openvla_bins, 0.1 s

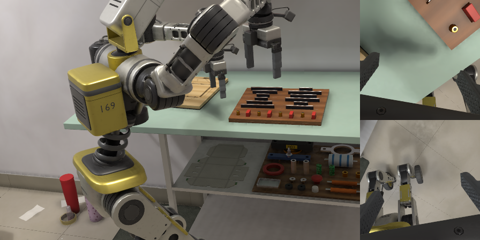R 229 -142 1426, 12 90 41, 48 31 -82, 110. L 141 -113 1914, 12 90 41, 24 38 -90, 110. Base. Camera 811, -12 -90 -41

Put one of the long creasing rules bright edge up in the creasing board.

128 128 128 128 128 128 255 128 128 128 128 128 128 255 133 128 118
